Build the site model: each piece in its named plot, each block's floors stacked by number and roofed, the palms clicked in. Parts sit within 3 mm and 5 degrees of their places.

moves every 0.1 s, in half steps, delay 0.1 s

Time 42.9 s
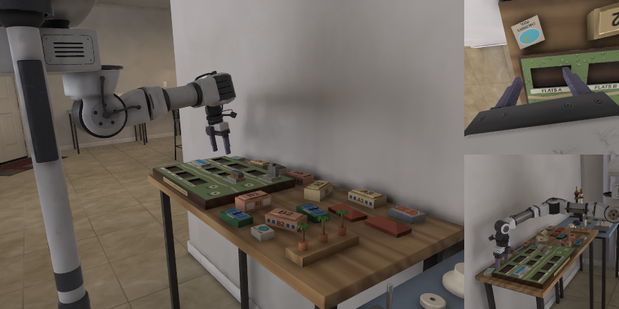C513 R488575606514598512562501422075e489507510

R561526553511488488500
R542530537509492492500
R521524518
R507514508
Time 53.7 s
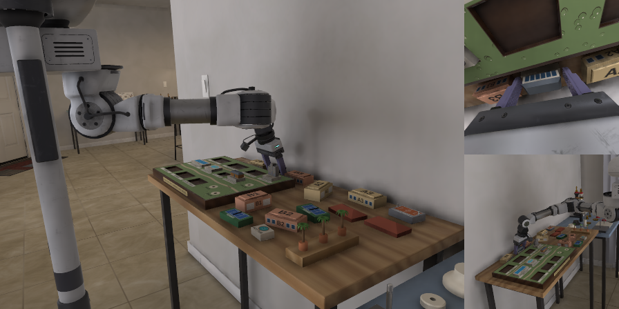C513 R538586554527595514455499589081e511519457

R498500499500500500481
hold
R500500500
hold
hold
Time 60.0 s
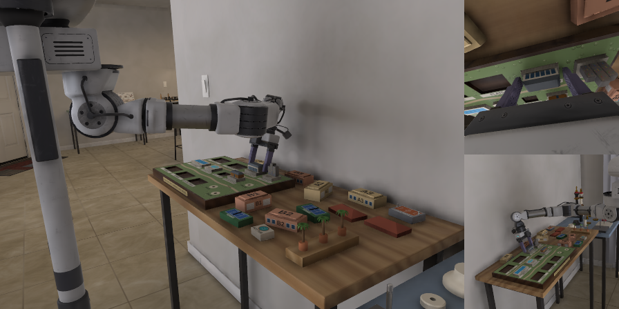C513 R519578545473595485550501413081e510524466

R504438495
R515456484501500498500
R531478466502502494500e503456462
R548494446503502492500e505460449
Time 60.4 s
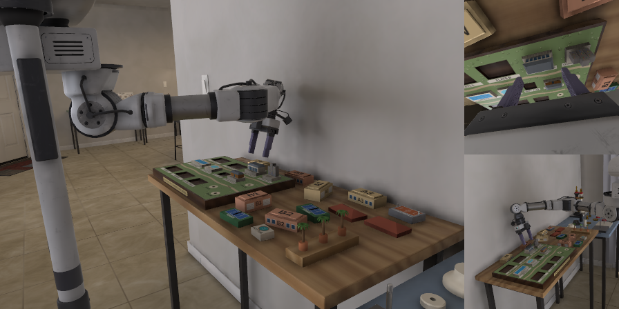C513 R520565543473595485550501413077e510515465

R560498430506502492500e505482434
R566502422506502492500e502496427
R570502420504502491500e498498429
R570500420506502489500e498496436
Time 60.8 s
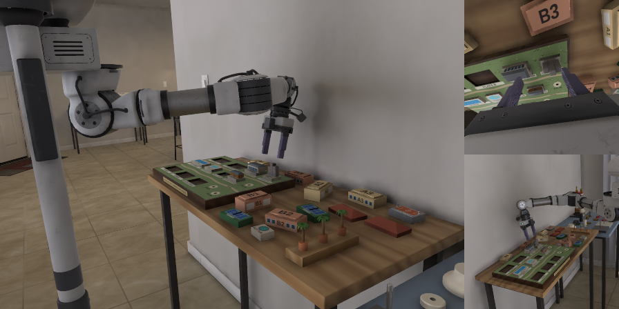C513 R533565529479597489549501413077e511509451

R570500420506504489500e493496435
R571500418506504489500e493498440
R571500418504502491500e491496446
R570502420506502489500
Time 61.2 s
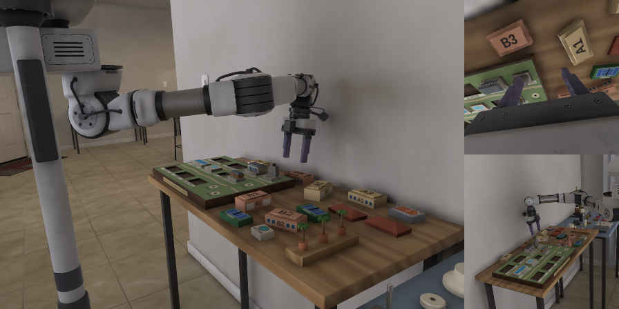C513 R548565511487599494546501411077e510509437

R570504420506502489500
R570508420506502489500
R570514420504504488500e490506463
R570518420503504490500
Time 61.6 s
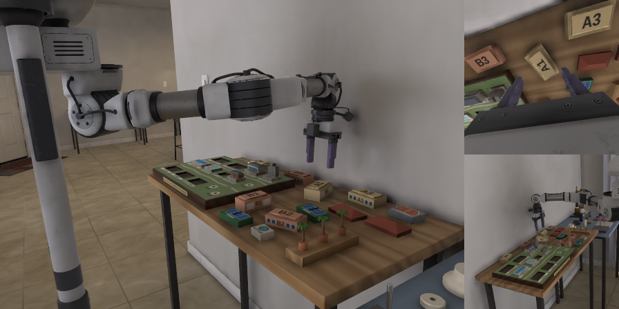C513 R564566494494600499545501411077e508510426

R570522420504502491500
R570526420506502489500
R570528420504502488500
R570528420504502488500
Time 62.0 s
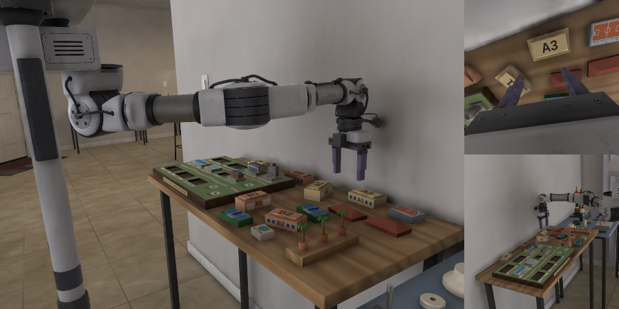C513 R580571476502600502543501410077e506514420

R571528421506504489500
R569526421506504489500e504512505
R565522426504502488500
R554514438503502490500
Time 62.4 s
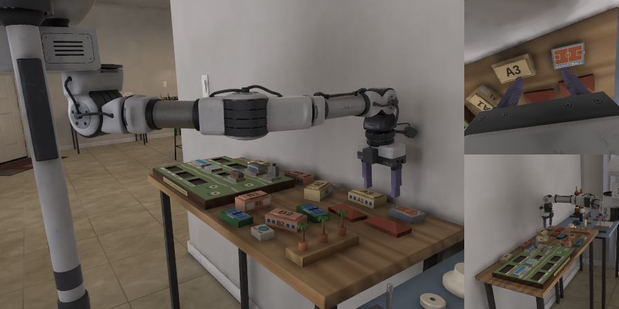C513 R595577458510599506541502409077e506518420

R538510459502502494500
R523506480501500496500
R510504493
hold
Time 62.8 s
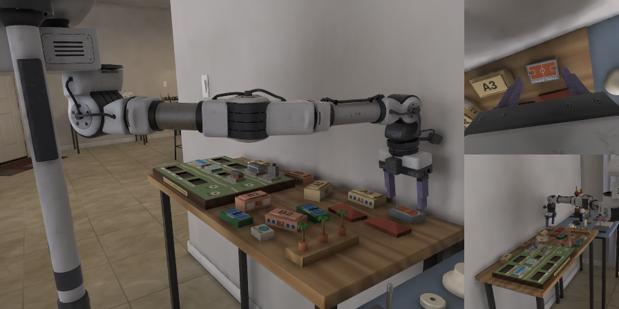C513 R604579448515599508541501409077e507520423

hold
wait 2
R500504500500502500500
R502512501
R502526501
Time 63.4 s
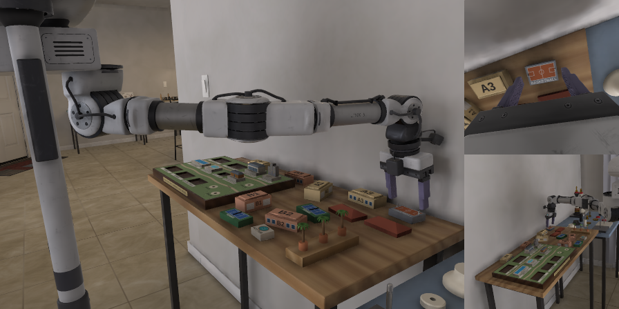C513 R604580448515599508540501408077e507520424

R500534500
R500530500
R500518500
hold
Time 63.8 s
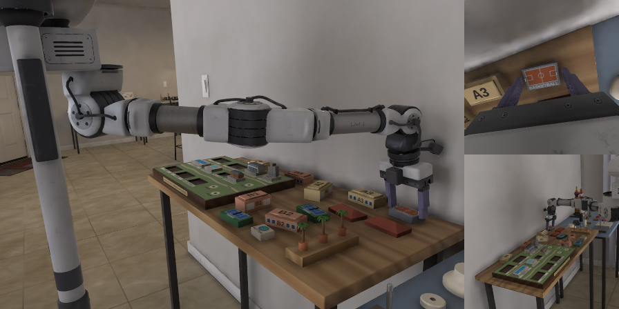C513 R605586448515599508540501408077e507523425

R500502500
R500500500500500500481
hold
hold
hold
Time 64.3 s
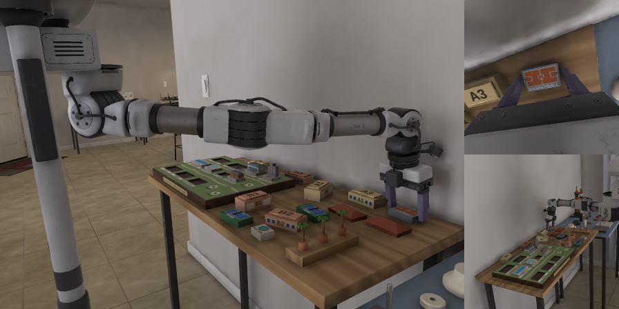C513 R605587448515599508540501408077e507524425

hold
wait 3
R499490502
R495478504
R479458512e489474464
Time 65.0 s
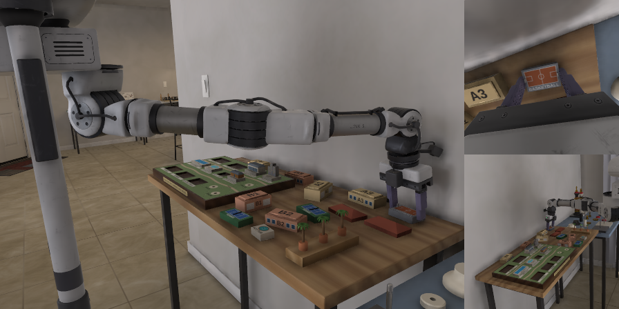C513 R604587448515599508540501408067e507524425

R462442521
R442434531500498500500
R430440540
R421454546e473476445
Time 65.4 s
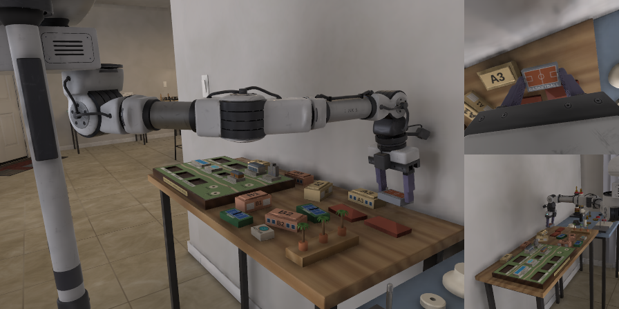C513 R597575453516598507540500409067e503518414

R416468549502498501500e476478455
R410480550500496503500
R409492552
R411496553502498501500
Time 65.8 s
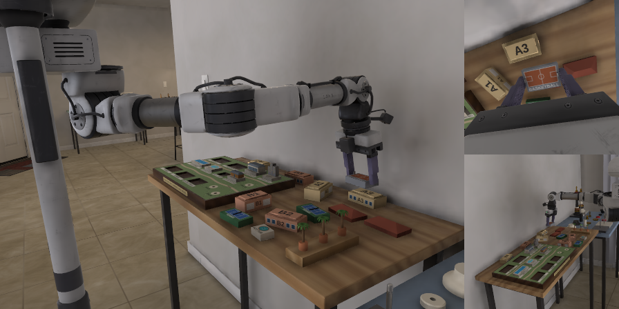C513 R581568461516598508541500409067e498514403

R411500553502498501500e486494479
R409500552
R409500552499496502500
R411500553
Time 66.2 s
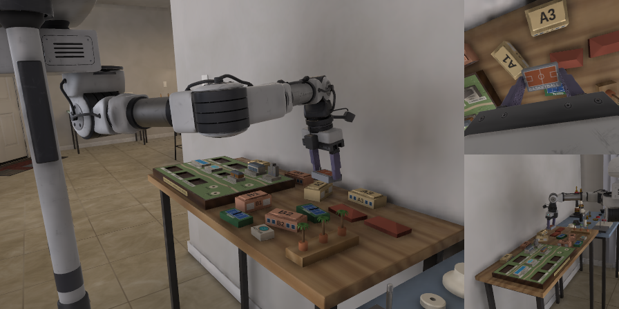C513 R561567473515598508543501410067e494513398

R409500555502498501500e500496500
R409500555502498501500e502492501
R409500552502496501500e508492513
R411500553e511496516
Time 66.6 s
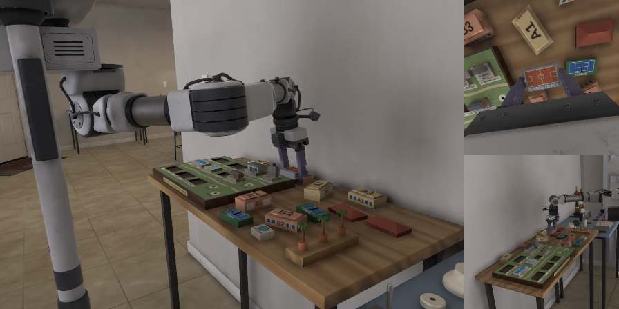C513 R539567485515599508545500411067e494512397

R411498553500498500500e516496525
R412500551500498500500e518496526
R412500551e522498534
R410500550500496503500e524496541
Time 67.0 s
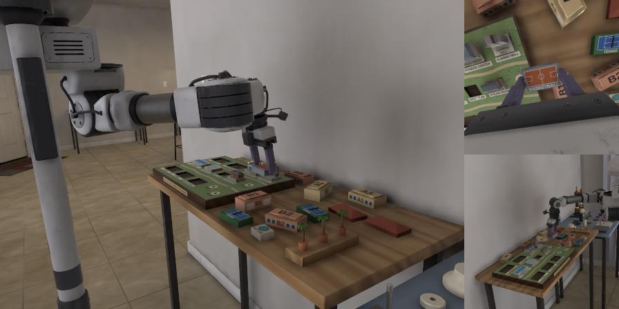C513 R519567497515598508546500411067e497511402

R409502552e527492550
R409506552
R412508551500498500500
R412514551500496500500
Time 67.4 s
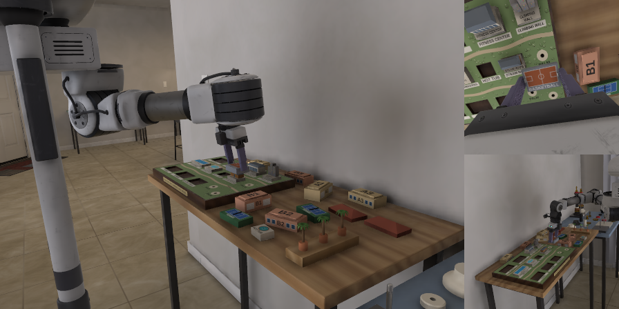C513 R499567508514599508548501412067e503510413

R412522551e529502584
R415528551
R418532546500498500500
R431528539
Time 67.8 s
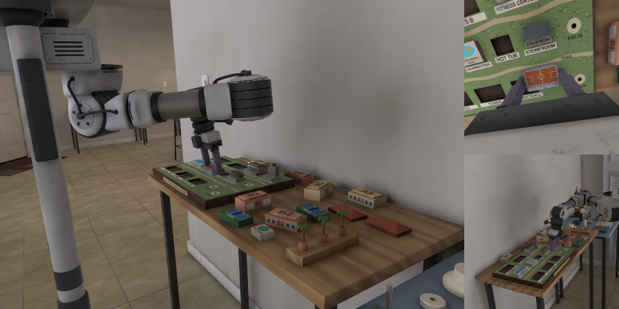C513 R480572519514599508549500413067e509510432

R447522531502498501500
R468514519
R485508506
hold
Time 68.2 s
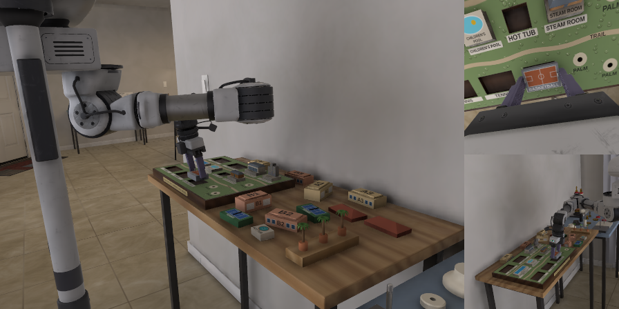C513 R468577525514599509550500414067e511514446

R500500500
hold
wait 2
R502502501
R502506501
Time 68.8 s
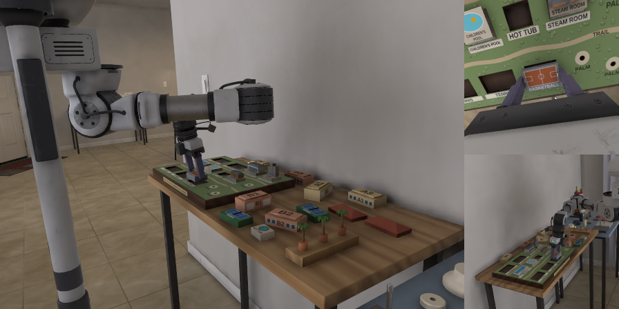C513 R467577526514599509550501414067e511514447

R500510500
R500512500
R500514500499500502500e502500497
R500514500
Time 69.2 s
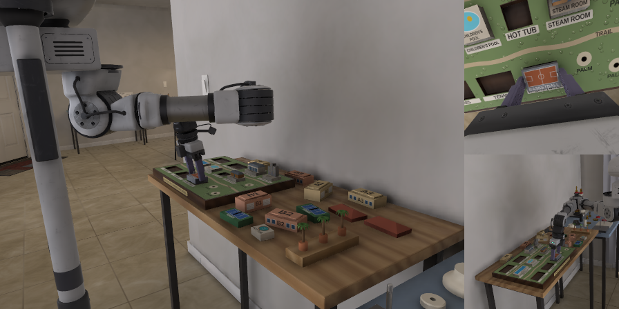C513 R467580526514599509550501414067e511515447

R500512500
R500510500
hold
hold
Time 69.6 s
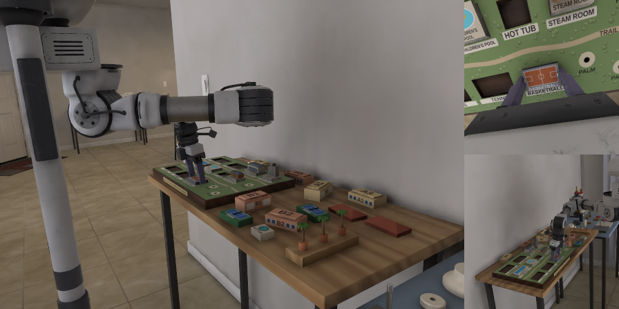C513 R467582526514599509550501414067e511516447

hold
R500504500502500501510
hold
hold
hold
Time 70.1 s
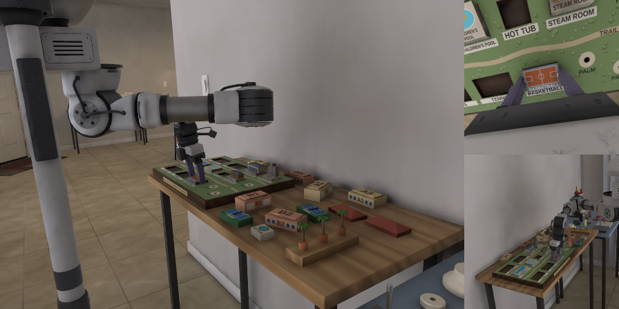C513 R467582526514599509550501414067e511516447

hold
hold
R500496500
R500486500
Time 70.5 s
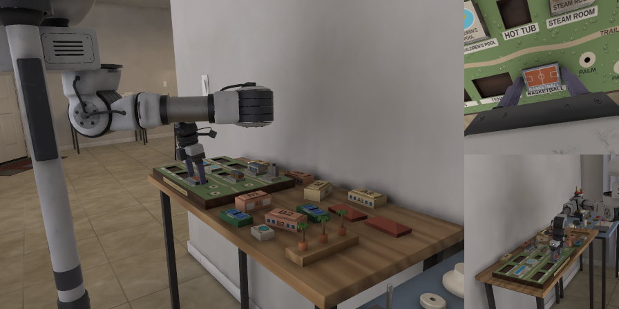C513 R467582526513599509550501414077e511516447

R500472497
R503458492
R512460481499500502476
R525478464
